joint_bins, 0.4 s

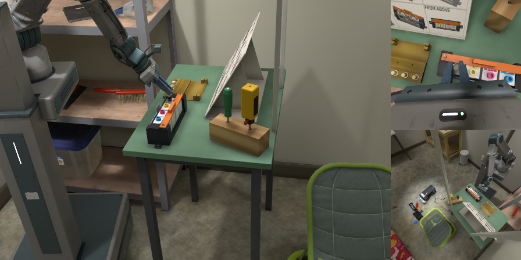R joints 128 44 37 132 25 -30 -48, 33 -498 109, 4 -61 -79, -100 -7 0, 12. Torso joints 591. Base. Camera -1382 -698 856, 84 7 -54, 4 -100 -6

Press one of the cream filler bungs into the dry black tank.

126 132 127 127 127 124 129 16 128 128 128 128
